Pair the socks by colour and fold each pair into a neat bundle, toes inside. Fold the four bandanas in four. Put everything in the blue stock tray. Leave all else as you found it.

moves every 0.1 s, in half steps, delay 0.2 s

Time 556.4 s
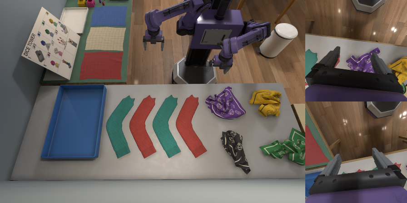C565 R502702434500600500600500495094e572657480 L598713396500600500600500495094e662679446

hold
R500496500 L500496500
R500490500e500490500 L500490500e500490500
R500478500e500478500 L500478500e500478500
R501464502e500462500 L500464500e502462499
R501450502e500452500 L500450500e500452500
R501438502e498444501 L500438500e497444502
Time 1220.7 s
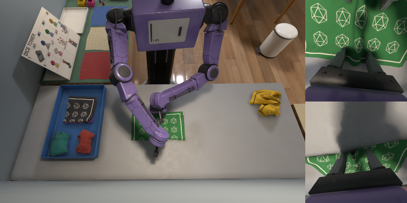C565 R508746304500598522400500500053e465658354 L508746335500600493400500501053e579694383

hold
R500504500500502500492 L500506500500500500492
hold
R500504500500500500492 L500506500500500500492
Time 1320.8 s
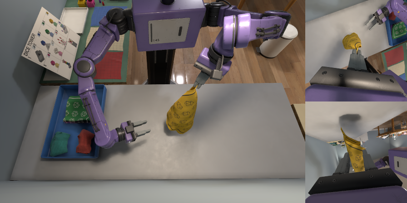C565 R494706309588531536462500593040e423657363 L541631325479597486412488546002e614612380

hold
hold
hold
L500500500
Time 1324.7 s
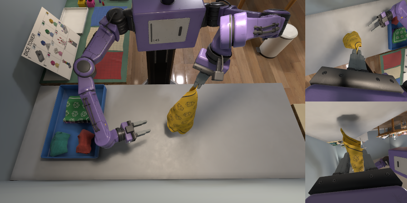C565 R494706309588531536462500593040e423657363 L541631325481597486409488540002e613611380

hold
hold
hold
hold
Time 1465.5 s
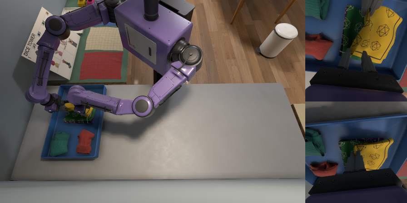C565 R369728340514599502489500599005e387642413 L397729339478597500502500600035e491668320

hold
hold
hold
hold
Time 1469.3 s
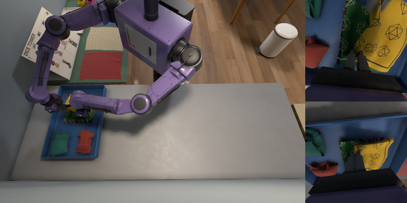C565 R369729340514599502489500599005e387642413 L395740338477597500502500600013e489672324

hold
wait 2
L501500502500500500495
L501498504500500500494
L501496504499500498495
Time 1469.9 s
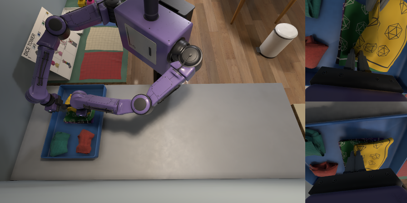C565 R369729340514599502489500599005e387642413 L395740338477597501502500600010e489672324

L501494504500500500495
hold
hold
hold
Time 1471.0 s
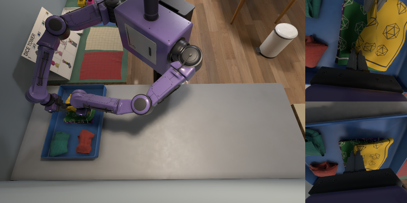C565 R369729340514599502489500599005e387642413 L395738339477597500502500600007e490672324

R499492503500506500500 L506462505
R501490504500506500500 L505460507
R502486506500506500500 L505458507
R502484506 L504458509
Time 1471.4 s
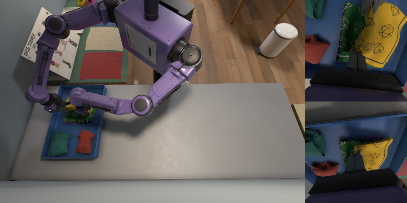C565 R368727341514599501492500600005e386641414 L396733339477597500502500600007e490669321

R501482509500504500500 L505458511e500488493
R501482509500504500500 L504462512
R501484509500504500500 L504470509
R500486507 L503476508
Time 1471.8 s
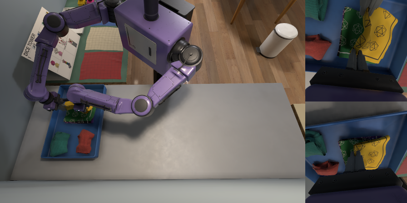C565 R369725342514599501495500600005e385639416 L397726341477597500502500600007e490667320

R501490504
R499494503502502499500
L501498502
hold
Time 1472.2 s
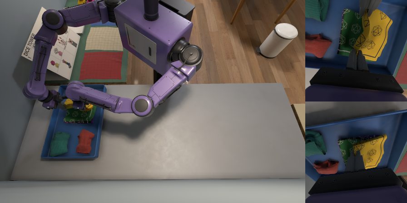C565 R369723343514599501496500600005e385637417 L397723342477597500502500600007e490666319

hold
hold
hold
hold
R501500502
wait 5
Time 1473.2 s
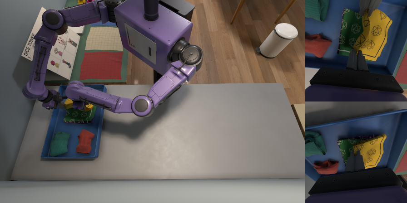C565 R369723343514599501496499600005e385637417 L397723342477597500502500600007e490666319

R501494504 L501494504
R500488510 L501486512501500502500
R499478520498502501500 L502476520501500504500
R499470527e486482536 L504470527
R500464532500504500500 L504466531500500507500
R501460536 L504462534500500507500
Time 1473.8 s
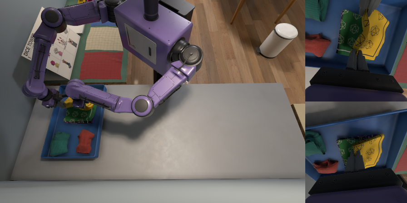C565 R369720346514599500497500600005e384635420 L397720344476597501502500600007e491665319

R501460536 L502460538500500507500
R500460539 L502460538500500507500
R502460538 L503460539500500507500
R503460539 L503460539500500507500
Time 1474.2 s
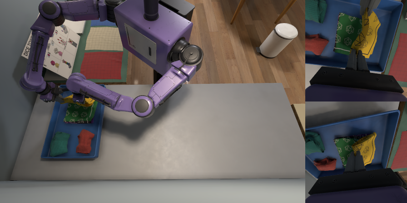C565 R369714351514599500498500600005e382631427 L398714350472596500502500600007e491663318

R502458538 L502458538500500507500
R503458537 L502456538500500507500
R501454533 L502454535500500507500
R503452532 L503454532502500506500
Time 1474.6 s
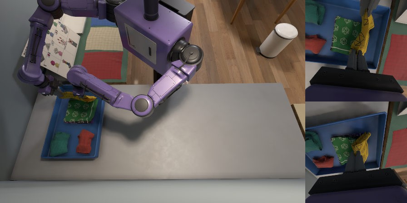C565 R369707358514599500498500600005e381627435 L398707356468595500502500600007e490661318

R501450526 L503452525
R501450516 L501450516502500503500
R501452509 L500450507
R501454502e504488512 L499454503
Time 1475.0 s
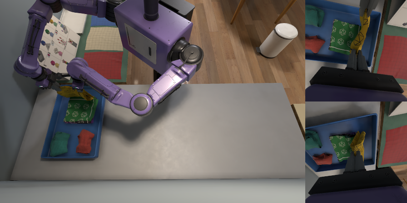C565 R369699362514599500498500600005e381623440 L398699361465594501502500600007e489658318

R500460500 L500460500
R500466500 L500466500
hold
R500488500
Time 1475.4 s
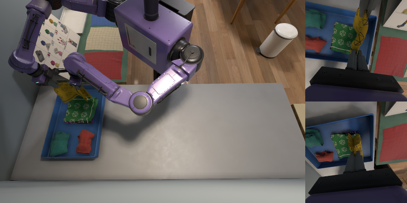C565 R369693362514599501498500600005e382621442 L398692361464593501502499600007e489654317

R502496499 L500498500
hold
hold
hold
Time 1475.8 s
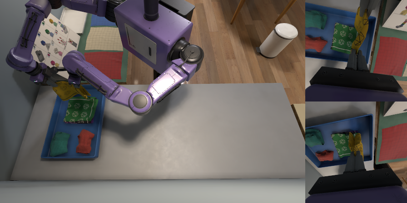C565 R369691362514599501498500600005e382620442 L398691361465593501502499600007e489653317

hold
hold
hold
hold
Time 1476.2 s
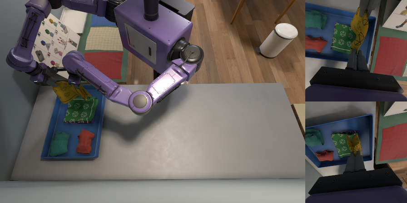C565 R369691362514599501498500600005e382620442 L398691361464593501502499600007e489653317

hold
hold
hold
hold
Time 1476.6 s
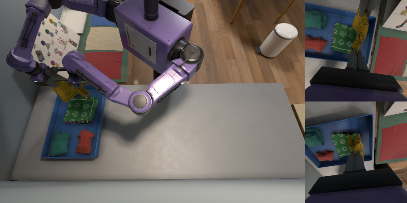C565 R369691362514599501498500600005e382620442 L398691361465593501502499600007e489653317

hold
hold
hold
hold
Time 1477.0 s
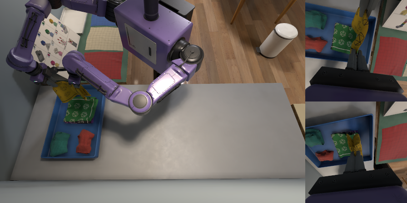C565 R369691362514599501498500600005e382620442 L398691361465593501502499600007e489653317

hold
hold
hold
hold
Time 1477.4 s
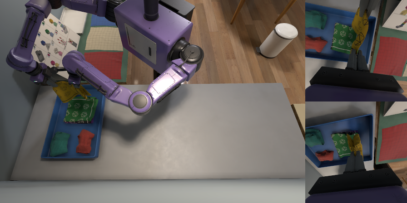C565 R369691362514599501498500600005e382620442 L398691361464593501502499600007e489653317

hold
hold
hold
hold
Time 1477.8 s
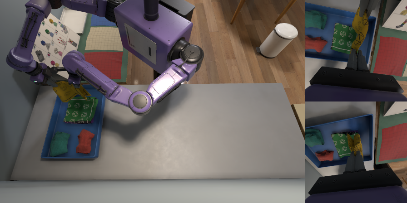C565 R369691362514599501498500600005e382620442 L398691361464593501502499600007e489653317

hold
hold
hold
hold
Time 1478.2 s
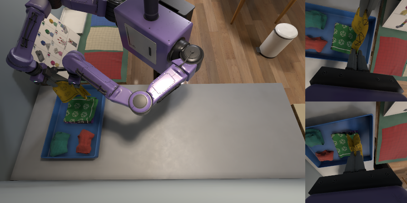C565 R369691362514599501498500600005e382620442 L398691361465593501502499600007e489653317

hold
hold
hold
hold
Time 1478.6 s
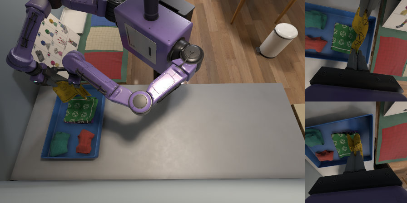C565 R369691362514599501498500600005e382620442 L398691361465593501502499600007e489653317

hold
hold
hold
hold
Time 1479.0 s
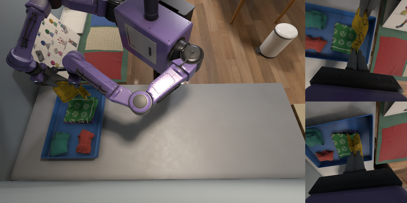C565 R369691362514599501498500600005e382620442 L398691361464593501502499600007e489653317

R500500493 L500498493
R499500484 L501498484499500498500
R498500472 L499500471
R498500462 L498500462499500496500
R498500455 L498500455
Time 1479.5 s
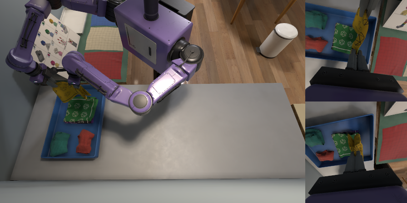C565 R369691360514599501498500600005e382620440 L398691359465594501502500600007e489653317

R500498451 L499498452499500496500
R499498450 L499500450499500496500
R499500450498500501500 L498500448499500496500e509502492
R498500448 L498500448501500494500
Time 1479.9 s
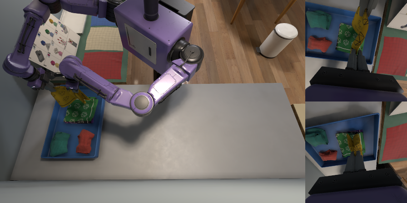C565 R369691353514599501498499600005e383621432 L398691352467594501502500600007e490652315

R496500449 L498500448501500494500
R496500449 L498498448
R498498448 L498500448499500496500
R498500448 L498500448499500496500
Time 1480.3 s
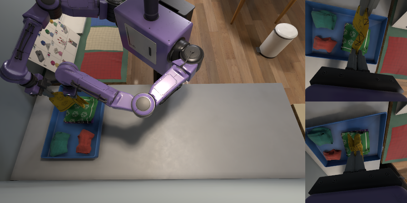C565 R368691345514599501498500600005e386622423 L397691343470595501502500600007e492652314

R498498448 L501500448499500496500
R498500448 L501500448499500496500
R498500448 L499500450499500496500
R499500452 L497498451499500496500
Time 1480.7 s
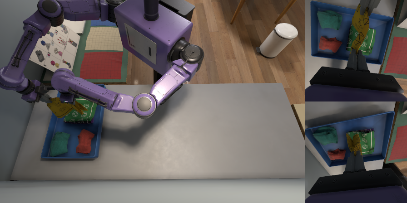C565 R368691336514599500498500600005e389625414 L397691335472596501502500600007e493651313

R498500455 L497498453499500496500
R498500462 L498498462
R498500470 L499500471501500497500
R499500481 L500500483
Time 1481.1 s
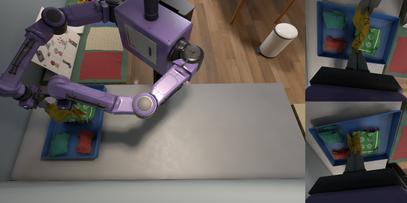C565 R367691329514599500498500600005e394629405 L397691327475597500502500600007e493649313

hold
hold
hold
hold
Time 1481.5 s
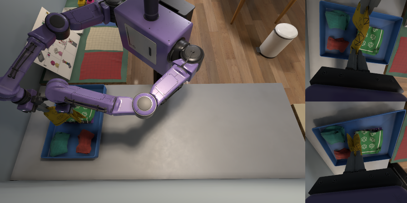C565 R367691326514599500498500600005e396630401 L397691325476597501502500600007e493649312

R500498500
hold
hold
hold
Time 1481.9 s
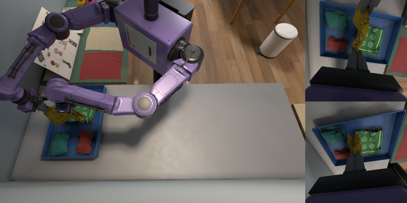C565 R367691326514599500498500600005e396630401 L397691325476597500502500600007e493649312

hold
R502506506 L501506504
R502512510 L502512510
R504522519 L505522518
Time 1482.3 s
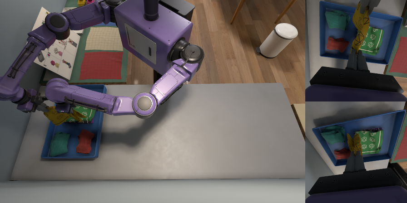C565 R367691326514599500498500600005e396630402 L397691325476597500502500600007e493649312

R505528525 L507528524
R507534531 L509534530
R508536533e472500541 L510536535
R508536536 L509538538501500502500
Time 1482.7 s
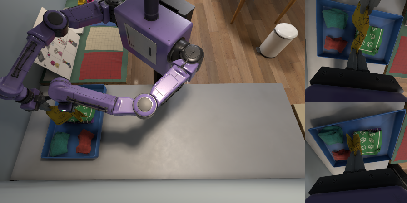C565 R368696330514599500498500600005e392629406 L398695328475597500502500600007e493651312

R509536538 L509538538
R507534539 L509536538501500504500
R509534540 L510536539
R509534540 L509534540501500504500
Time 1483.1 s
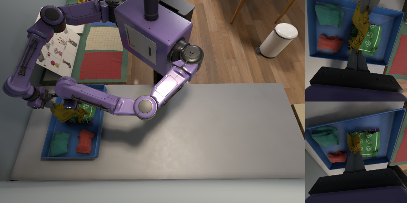C565 R369702336514599500498500600005e388629413 L399702334475597501502500600007e494655312

R510536542 L507534541501500504500
R508534543 L508534543501500504500
R508532543 L509532545500500507500
R508530543501500502500 L509530545500500507500
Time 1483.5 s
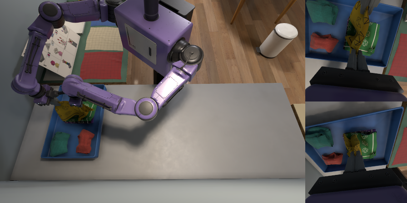C565 R370707342514599500498500600005e385629420 L400707341472596501502500600007e495660313

R509528545 L509528545500500507500
R509526545499500503500 L507526546500500507500
R509524548499500503500 L509524548500500507500e504530509
R509522548499500503500e488500545 L509522548501500509500
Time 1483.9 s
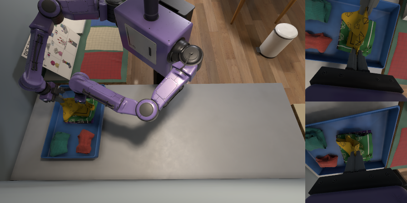C565 R372712349513599500498500600005e383628426 L402712348468595500502500600007e495663313

R510520549501500504500e489498544 L510520549501500509500
R510520549501500504500e490500546 L510520549501500509500
R509518552501500504500e492496545 L511520551500500510500
R509514552501500504500e493498546 L511516551500500510500
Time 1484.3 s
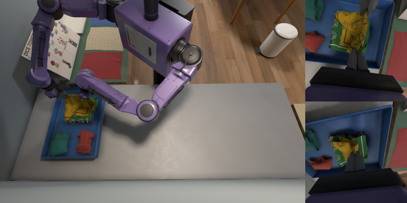C565 R373716357510599500498500600005e381628433 L403716356464593501502500600007e496668315

R509512552501500504500 L509512552500500510500
R512508552501500504500 L509506552501500509500
R512502552501500504500 L510502554501500509500
R510498554501500504500 L513498554501500509500
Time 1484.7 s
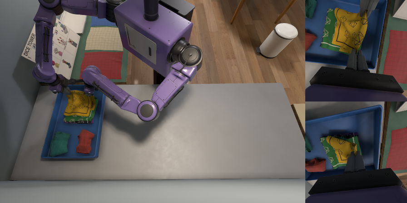C565 R375718366508600500498500600005e380627441 L405718364459591501501500600003e496671316

R512494555501500504500 L512494555501500509500
R512492555501500504500 L512492555500500507500
R512488552501500504500 L510490554500500507500
R510486549 L510486549498500508500
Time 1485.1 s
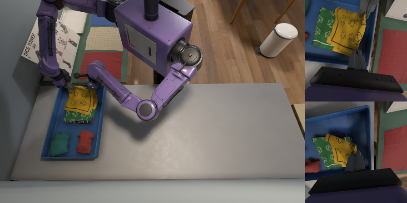C565 R376717375505600500498500600005e380626450 L406717373454589501501500600003e495673318

R509480545 L509480545500500510500
R508472543502500499500 L508470543500500510500
R507462539 L507462539501500509500
R506456533502500496500e509504548 L506454533
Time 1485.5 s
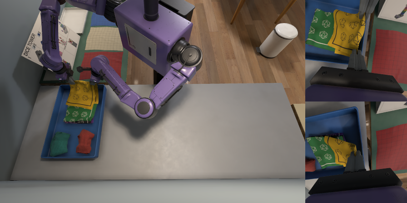C565 R378714382504600500498500600005e381626459 L408714381450587501501500600003e493672320

R504452524 L504452524501500504500
R502450513 L502450513
R501450504501500497500 L501450504
R499448498501500497500 L499448498
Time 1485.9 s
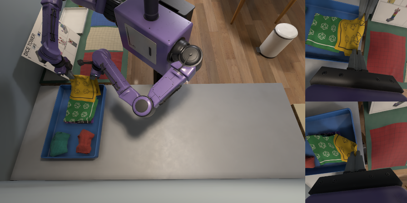C565 R379707387505600500498500600005e383626466 L409707386447585501501500600003e491669321

R498448494501500494500 L499448496
R497450492 L497448492
R496452488 L498452490499500498500
R496458488501500497500 L496458488
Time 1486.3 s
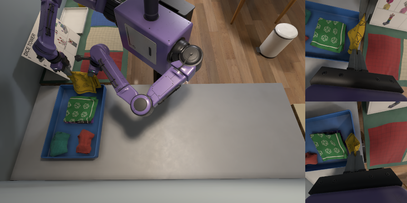C565 R378699386507600500498500600005e384623467 L408699385447585501501500600003e489664320

R498466487 L496466488501500497500
R498478494
R499490496
hold
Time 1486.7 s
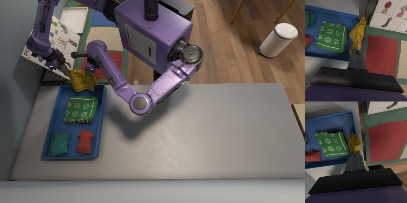C565 R378693384508600500498500600005e384621466 L408693383448586501501500600003e489661319

L500498500
hold
hold
hold
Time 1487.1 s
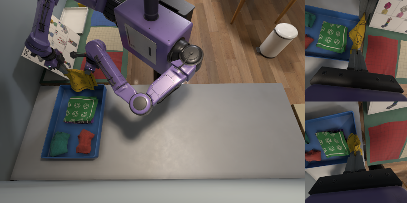C565 R378692384509600500498500600005e384621466 L408692383448586501501500600003e489661319

hold
hold
hold
hold
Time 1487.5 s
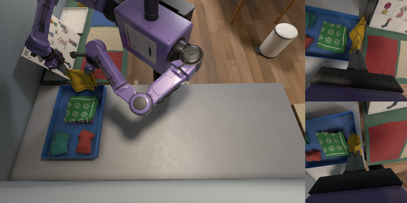C565 R378692384509600500498500600005e384621466 L408692383448586501501500600003e489661319

hold
hold
R499492491 L499494491499500498500
R496486481499500498500 L496486481499500496500
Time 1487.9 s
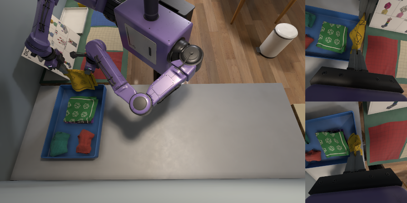C565 R378692384509600500498500600005e384621466 L408692383448586501501500600003e489661319

R493476466501500497500 L492476464500500493500
R491470452499500496500 L490470451500500490500
R489468442 L488468440500500490500e510480483
R489468435499500496500 L488470433499500488500e508482487
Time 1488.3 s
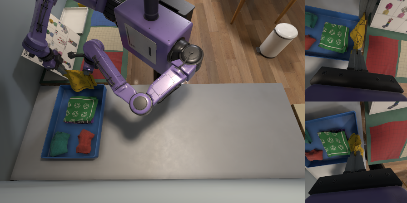C565 R377689380510600501498500600005e384618461 L407689379451587501501500600003e489658318

R487476431e498486431 L487476431499500488500e510482486
R487484429498500497500 L487484429498500487500
R488494426 L486492427498500487500
R486498424496502498500 L486498424497500485500
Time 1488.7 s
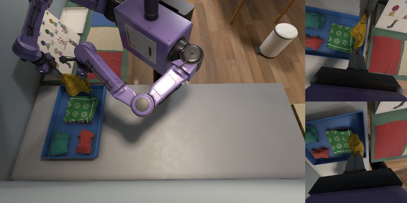C565 R375685369512599501497500600005e384615450 L405685368457590500501500600003e491655315

R487502421493502497500 L486502424495498486500
R487502421492502498500 L487502421494498487500
R487504421490500500500 L487504421491498487500
R487504421490500500500 L487502421489498488500
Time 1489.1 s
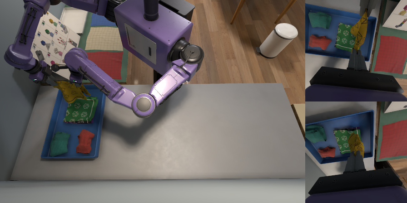C565 R372685357514599498498502600005e384615438 L402685356465593498501502600003e492652314

R486504420489500498500 L487504421489498488500
R486504420487502499500 L489504420489498491500
R489506420488502501500 L489506420490498492500
R489506420487502502500 L490506419489498495500
